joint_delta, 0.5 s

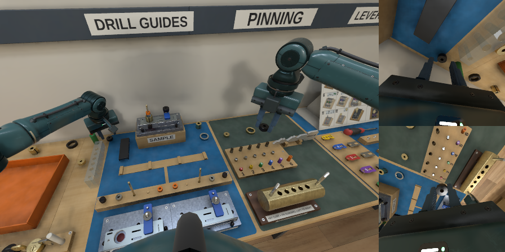R joints 87 47 -77 97 89 -101 -90, 481 -233 224, 0 0 -100, -64 -77 0, 27. L joints 70 40 -79 61 63 -72 61, 617 365 52, 23 18 -96, -61 80 0, 40. Torso joints 459. Base. Head 0 41. Camera 113 0 544, 75 0 -66, 0 -100 0

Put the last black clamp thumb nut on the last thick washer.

R494499507548505497373490 L480471502434497537471500 B500500500 E499499
